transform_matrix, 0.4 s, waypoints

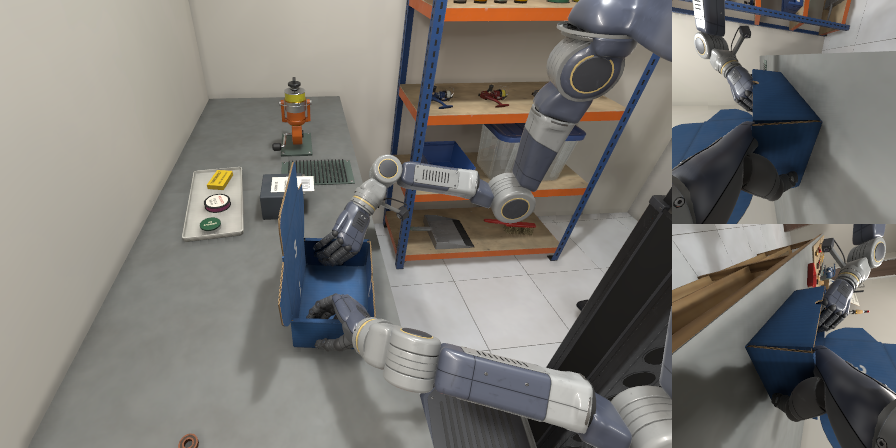R 539 -101 25, 68 2 -73, -5 100 -2, 4, tips 17 35 125, 20 54 124, 4 54 125, -13 53 122, -27 52 109. L 532 111 30, 72 -10 -69, 6 100 -8, 7, tips 18 -31 125, 21 -52 124, 4 -53 125, -13 -52 121, -27 -53 109. Base. Camera 487 532 616, 4 -79 -61, -100 -6 1
right matrix: -0.732 -0.050 0.679 0.539 -0.052 0.998 0.018 -0.101 -0.679 -0.022 -0.734 0.025; gripper: 0.004; thumb: 0.017 0.035 0.125; index: 0.020 0.054 0.124; middle: 0.004 0.054 0.125; ring: -0.013 0.053 0.122; little: -0.027 0.052 0.109
left matrix: -0.690 0.058 0.721 0.532 -0.018 0.995 -0.097 0.111 -0.723 -0.080 -0.686 0.030; gripper: 0.007; thumb: 0.018 -0.031 0.125; index: 0.021 -0.052 0.124; middle: 0.004 -0.053 0.125; ring: -0.013 -0.052 0.121; little: -0.027 -0.053 0.109
base: 0.000 0.000 0.000

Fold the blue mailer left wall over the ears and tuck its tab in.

right matrix: -0.740 -0.072 0.669 0.538 -0.036 0.997 0.068 -0.100 -0.672 0.026 -0.740 0.021; gripper: 0.000; thumb: 0.018 0.037 0.124; index: 0.020 0.053 0.124; ring: -0.012 0.053 0.122
left matrix: -0.699 0.054 0.713 0.533 -0.034 0.993 -0.109 0.112 -0.715 -0.100 -0.692 0.021; gripper: 0.005; thumb: 0.018 -0.032 0.124; index: 0.021 -0.053 0.124; middle: 0.004 -0.054 0.125; little: -0.028 -0.053 0.109
